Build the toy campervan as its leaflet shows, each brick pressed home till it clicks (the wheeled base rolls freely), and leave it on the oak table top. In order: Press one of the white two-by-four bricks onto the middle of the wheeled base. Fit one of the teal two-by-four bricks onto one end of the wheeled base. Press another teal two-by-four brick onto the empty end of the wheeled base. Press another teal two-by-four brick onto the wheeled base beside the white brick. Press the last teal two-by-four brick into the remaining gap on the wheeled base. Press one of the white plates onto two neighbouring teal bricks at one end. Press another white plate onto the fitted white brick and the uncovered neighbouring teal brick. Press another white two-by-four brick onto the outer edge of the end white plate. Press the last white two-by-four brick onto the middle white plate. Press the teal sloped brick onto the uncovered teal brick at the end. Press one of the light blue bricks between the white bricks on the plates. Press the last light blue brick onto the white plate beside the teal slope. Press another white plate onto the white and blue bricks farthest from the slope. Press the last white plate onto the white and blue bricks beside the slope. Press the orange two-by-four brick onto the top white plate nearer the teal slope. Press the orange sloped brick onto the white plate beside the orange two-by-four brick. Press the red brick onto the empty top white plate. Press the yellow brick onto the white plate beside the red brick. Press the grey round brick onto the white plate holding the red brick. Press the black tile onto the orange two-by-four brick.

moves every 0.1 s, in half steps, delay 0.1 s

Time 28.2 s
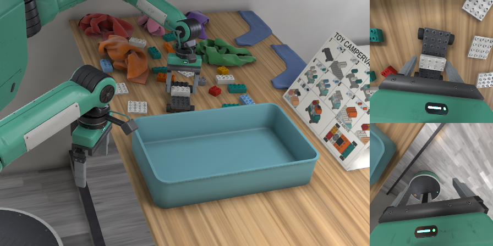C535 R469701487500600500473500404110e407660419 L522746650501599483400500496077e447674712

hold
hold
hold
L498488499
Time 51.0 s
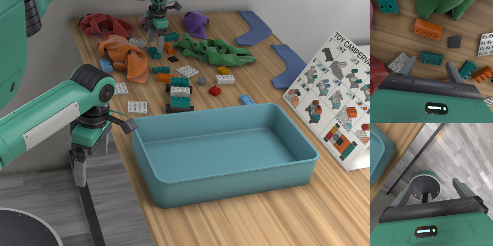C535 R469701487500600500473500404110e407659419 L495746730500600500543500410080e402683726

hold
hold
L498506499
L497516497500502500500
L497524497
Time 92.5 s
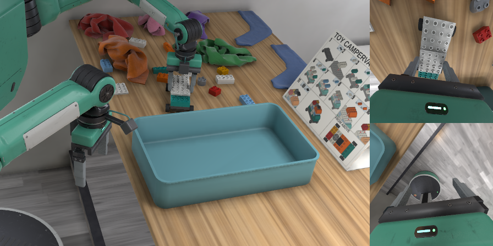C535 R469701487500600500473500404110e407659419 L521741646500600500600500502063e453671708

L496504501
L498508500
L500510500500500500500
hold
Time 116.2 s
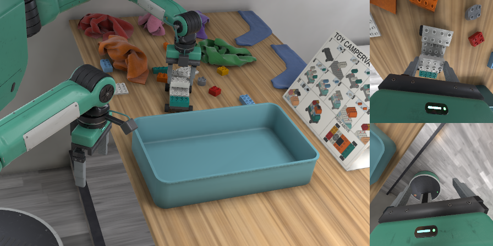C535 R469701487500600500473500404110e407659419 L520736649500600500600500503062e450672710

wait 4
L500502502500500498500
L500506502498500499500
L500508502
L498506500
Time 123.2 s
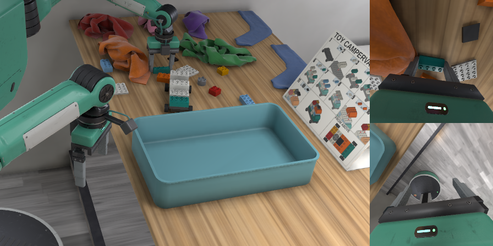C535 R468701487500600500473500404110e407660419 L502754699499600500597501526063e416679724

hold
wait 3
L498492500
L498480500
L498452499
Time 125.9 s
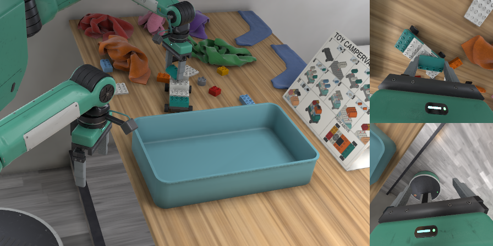C535 R469701487500600500473500404110e407660419 L514731653500600500439500579063e444672714

L515498437500420500500
L514500437500420500500
L512502439500426500500
L511514450500440500500e540490468
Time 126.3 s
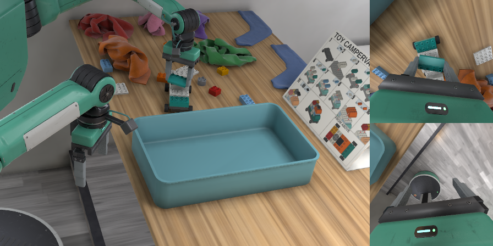C535 R469701487500600500473500404110e407660419 L519732638500600500403500526063e456671705

L508526465500456500500
L504526481500474500500
L498520492500488500500
L498510499
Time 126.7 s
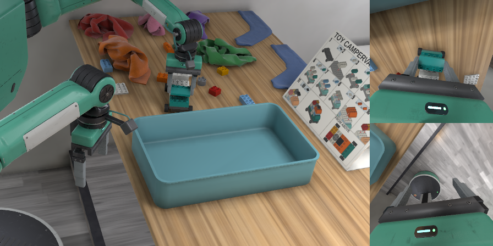C535 R469701487500600500473500404110e407660419 L520737632500600500400500499063e460670702

hold
hold
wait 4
L498506500502500500500
L498514500503500497500
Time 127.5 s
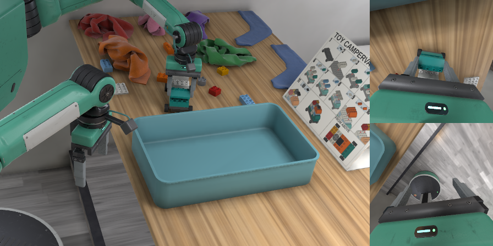C535 R469701487500600500473500404110e407660419 L520738632500600500400500498063e460671702

L498512500
L499504502
hold
L499500502
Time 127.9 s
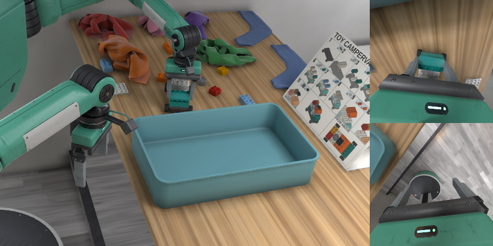C535 R469701487500600500473500404110e407660419 L520740632501600501400501498063e460671702

L499500502
L499502504
L497500503
L494500501
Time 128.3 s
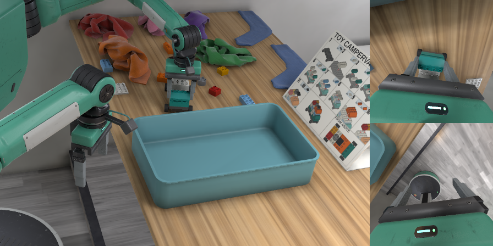C535 R469701487500600500473500404110e407660419 L520740633501600501400501498063e460671702

L492500500
L492502502
L496508501
L498518500
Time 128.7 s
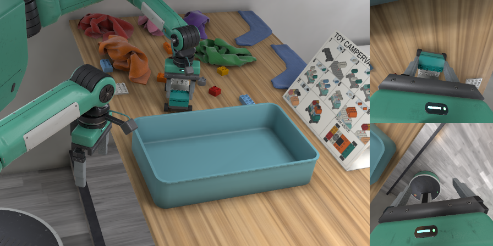C535 R469701487500600500473500404110e407660419 L520741633502600501400502498063e460671703

L500524500
L499530502
L499530504
hold
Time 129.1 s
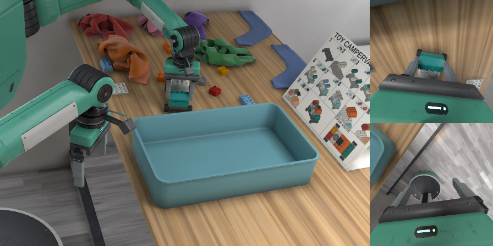C535 R468701487501600500473500404110e407660419 L520742633502600501400502498063e460672702

hold
hold
hold
L499512504
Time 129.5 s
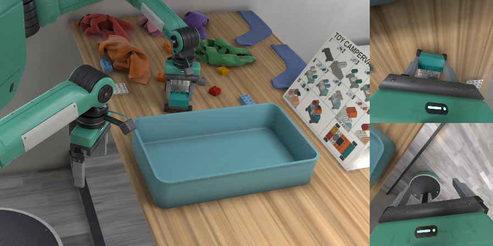C535 R468701487501600500473500404110e407660419 L520742633502600501400502498063e460672702

L499500504500498502514
L499498504
hold
hold
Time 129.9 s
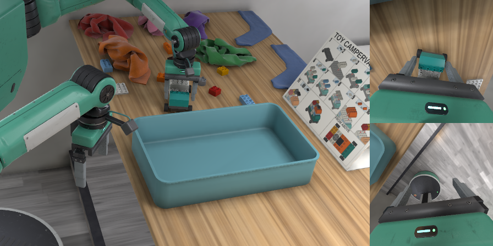C535 R469701487500600500473500404110e407660419 L520742634501600501400501497077e460672702

hold
hold
hold
hold
hold
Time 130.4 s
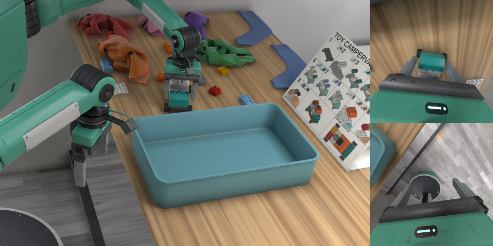C535 R469701487500600500473500404110e407660419 L520742634501600501400501497077e460672702

hold
L496498499
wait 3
L498490500
L498480500
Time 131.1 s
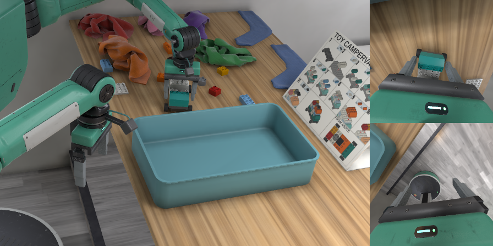C535 R469701487500600500473500404110e407660419 L520741634501600501400501497077e460672702

L500462500500502500500
L505450503500506500503
L522458507500514500500
L543476514500524500500
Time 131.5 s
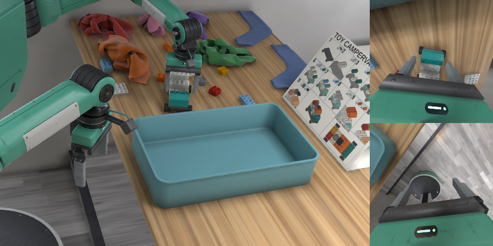C535 R468701487500600500473500404110e407660419 L522733634501600501400501502080e460670702

L569492522500540500500e527490475
L590496530498554500500
L603498535498562500500
L610498537500564498500
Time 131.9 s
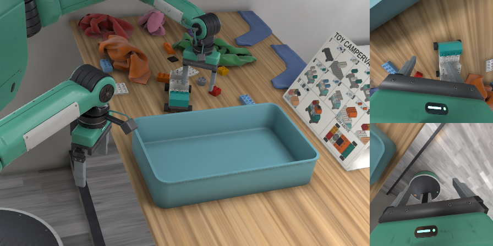C535 R469701487500600500473500404110e407660419 L537732639500600500405500532080e464669699

L610504537500566498500
L612510539500566498500
L610530537500566498500
L607546536501564496500
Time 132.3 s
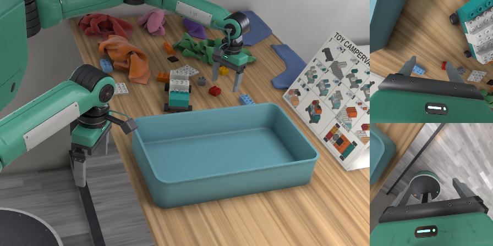C535 R469701487500600500473500404110e407660419 L560734648499600499430500571080e474670687

L594554531501554496500
L574550525501544498500
L545534516501528498500
L520518507501514498500
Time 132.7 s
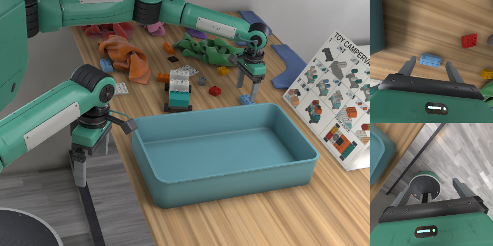C535 R469701487500600500473500404110e407660419 L578745654499600499460500592080e486678668

L505504503
L500500500501502498500
hold
hold
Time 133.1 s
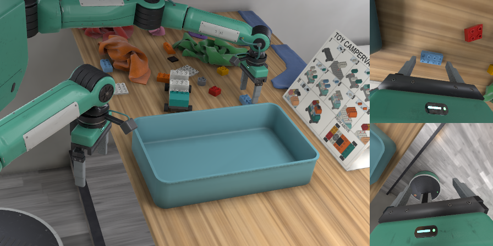C535 R468701487500600500473500404110e407660419 L580746655500600500464500593080e488680663

hold
hold
L496506501
L496516501
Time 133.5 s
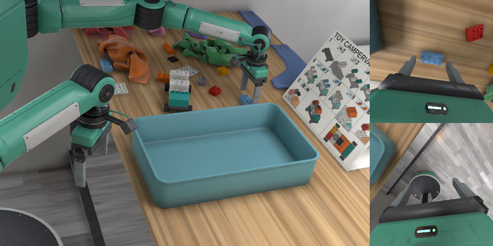C535 R469701487500600500473500404110e407660419 L580747655500600500464500593080e488680663

L496526501
L496528499
L496524499
L496516499
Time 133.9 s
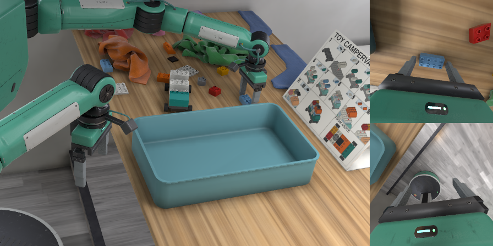C535 R469701487500600500473500404110e407660419 L580753655500600500464500593080e488683662

L496508499
hold
hold
L496496501500500500460
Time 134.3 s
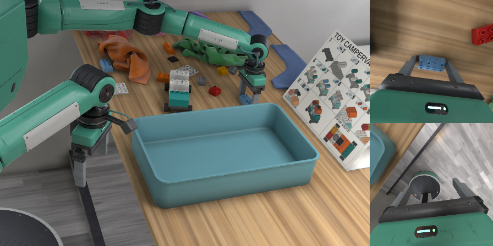C535 R469701487500600500473500404110e407660419 L580754655500600500464500593080e488684662

L498496500500500500460
L498496499500500500460
L496496499500500500490
L496496499500500500490
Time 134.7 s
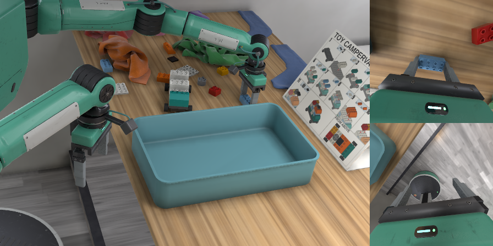C535 R469701487500600500473500404110e407660419 L580754655500600500464500593063e488684662

L496496501500500500490
hold
hold
L496498499
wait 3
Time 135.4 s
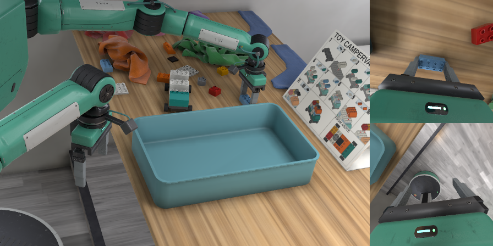C535 R469701487500600500473500404110e407660419 L580754655499600500464500593063e488684662

hold
hold
L496496499
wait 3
L496490499
L496480499
L492454500500502500500
L485430499500508500500
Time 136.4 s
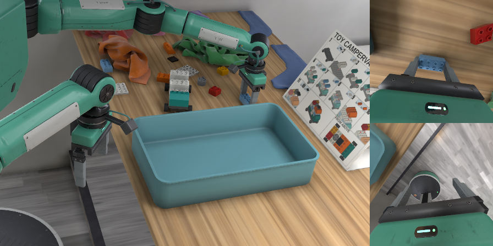C535 R469701487500600500473500404110e407660419 L580753655499600500464500593063e488683662

L469414499498524500500
L449412502499540502500e473448558
L433426504499556506500
L420448503500568508500
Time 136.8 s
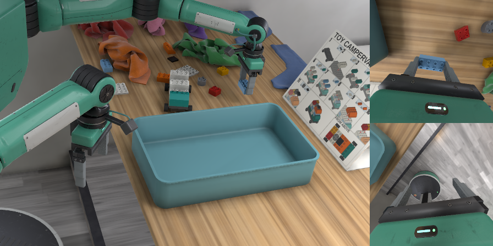C535 R469701487500600500473500404110e407660419 L573735655499600500484500599063e481671676

L414474502500574508500
L414490502499576506500
L414498502502576508500
L414500502502576508500
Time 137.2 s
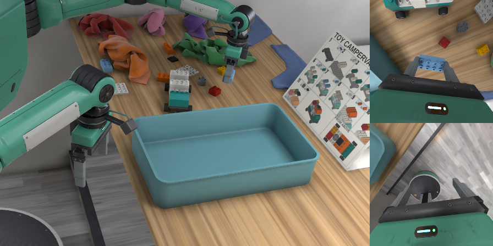C535 R469701487500600500473500404110e407660419 L558730656495600502530500595063e474669687

L415500504504574507500
L415500504503574505500
L415498504505576505500
L417498504505576505500
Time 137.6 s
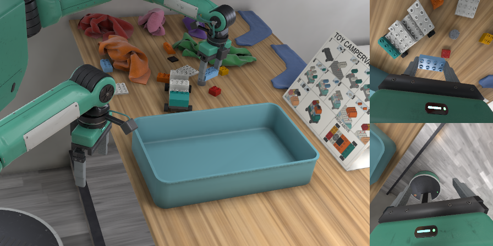C535 R469701487500600500473500404110e407660419 L541730656494599508575499567063e464670699

L420498503505572505500e459502535
L427500503505568503500e459502533
L441500502504554501500e467500525
L457502500502538501500
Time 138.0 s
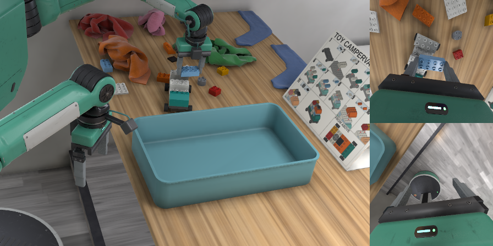C535 R469701487500600500473500404110e407660419 L523730657498599515599499515063e452671709

L477504499500520502500
L490510500500508502500
hold
hold
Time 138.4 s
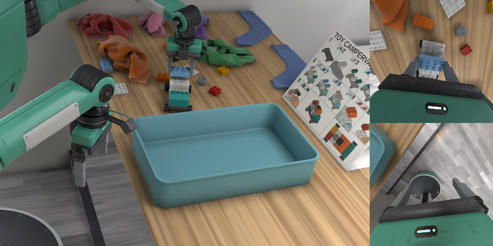C535 R469701487500600500473500404110e407660419 L519732657499599516600500502063e450671710

hold
hold
L498498499
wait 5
L500498498
hold
hold
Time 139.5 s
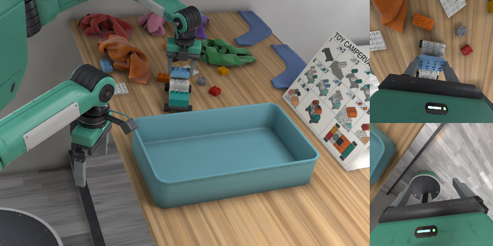C535 R469701487500600500473500404110e407660419 L519732657499599516600500502063e450671710

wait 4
L497500503
L497504505
L497506503
L496508501500500498500
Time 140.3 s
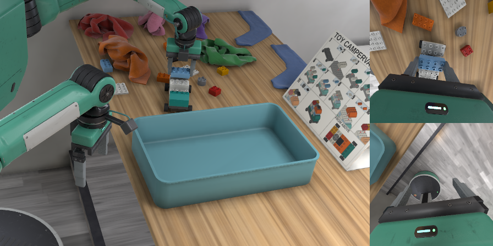C535 R469701487500600500473500404110e407660419 L519733658499599516600500502063e450672710

L498508499
L497508497
L497504497498500500500
L497500497494500499500
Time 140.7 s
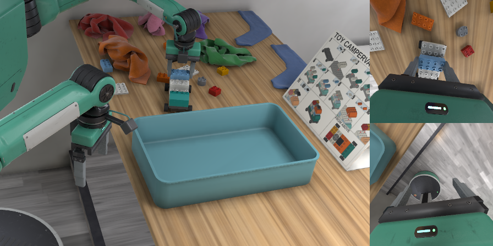C535 R469701487500600500473500404110e407660419 L519735658500599516600500502063e450672710

L499500496487500499500
L499502494482500500500
L499504494482500500500
L499504494483500498500
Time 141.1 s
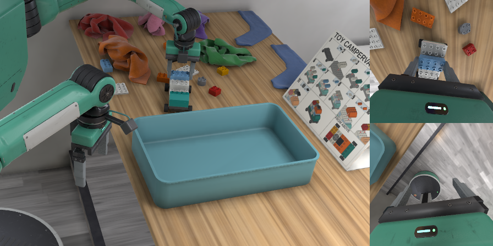C535 R468701487500600500473500404110e407660419 L519736657500600506600500502063e447673712

hold
hold
L498498499500500500500
hold
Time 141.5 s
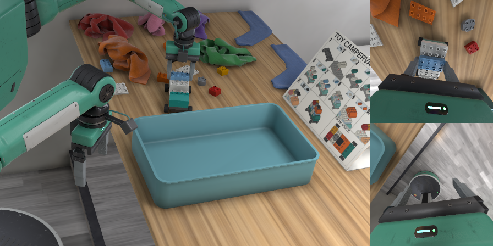C535 R468701487500600500473500404110e407660419 L519736656501600500600499502063e446674713

hold
hold
L500504498
L500510498
L500510500
